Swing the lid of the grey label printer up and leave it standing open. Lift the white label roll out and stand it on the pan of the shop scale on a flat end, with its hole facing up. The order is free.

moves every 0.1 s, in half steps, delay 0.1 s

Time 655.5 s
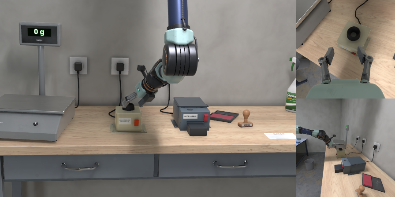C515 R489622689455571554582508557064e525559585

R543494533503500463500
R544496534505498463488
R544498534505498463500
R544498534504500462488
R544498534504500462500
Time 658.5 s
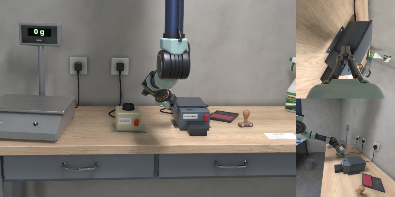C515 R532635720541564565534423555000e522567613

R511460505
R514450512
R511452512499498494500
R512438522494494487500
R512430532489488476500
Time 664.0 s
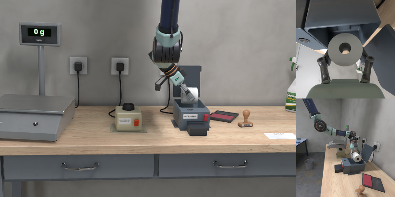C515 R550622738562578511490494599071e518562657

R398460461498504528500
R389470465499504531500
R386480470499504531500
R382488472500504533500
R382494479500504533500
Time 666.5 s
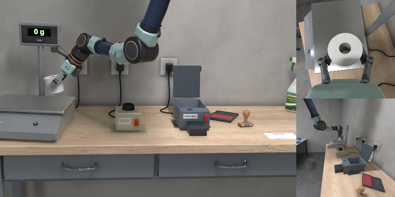C515 R403611710436576511514497599071e494561650

R426524489500504522500
R455530492500502514500
R476528496502502508500
R491518499
hold
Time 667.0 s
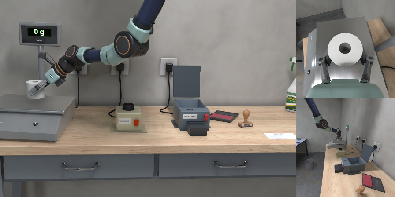C515 R387617707425565512516500599071e487557653

hold
hold
R500508500
R500516500
R500520500
R500516500
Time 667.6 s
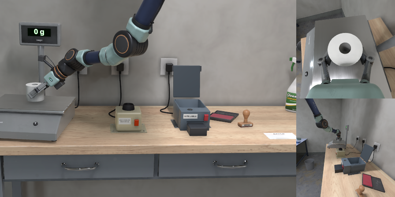C515 R387619707425565513516499599071e486556653

R500510500
R500506500
R500506500500500500500
hold
hold
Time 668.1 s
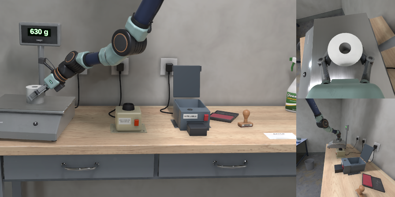C515 R386621707424564512516500599071e485555654

hold
R501504498501500498520
hold
R501502498
R502496501
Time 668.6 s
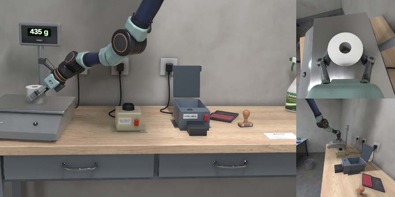C515 R386622707425565512516500599079e485555654

R510486499
R521472497
R536454493
R549438492
R554430490
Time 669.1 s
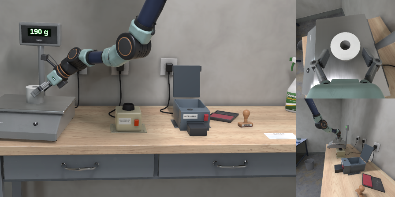C515 R391616706425565512516500599091e490559651

R552432491
R539448492499500502500
R525466495
R513484499
hold
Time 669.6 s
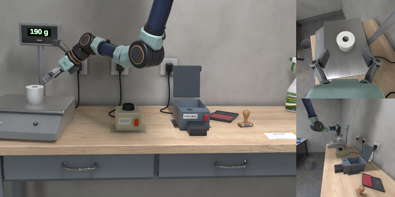C515 R402601704425565513516500599091e501564644

R500500500
hold
hold
hold
hold
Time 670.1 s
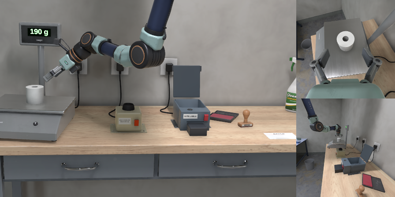C515 R403601704425564512516500599091e501564643

hold
hold
hold
hold
hold
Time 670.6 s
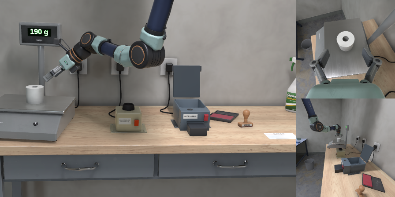C515 R403601704425564512516500599091e501564643

done
